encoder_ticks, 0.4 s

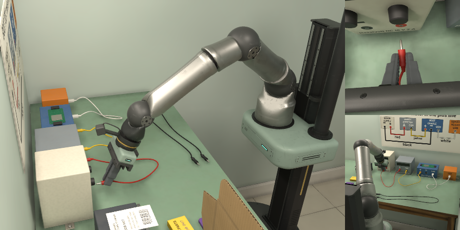R joints -32 51 -22 75 16 31 9, 736 207 53, 45 1 -89, 2 -100 0, 10. Torso joints 473. Base. Camera 874 1077 743, -31 -82 -48, -94 33 4
1686,2626,1799,2907,2226,2398,2146,10,473,0,0,2048

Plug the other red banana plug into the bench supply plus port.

1684,2637,1791,2895,2227,2397,2159,0,473,0,0,2048
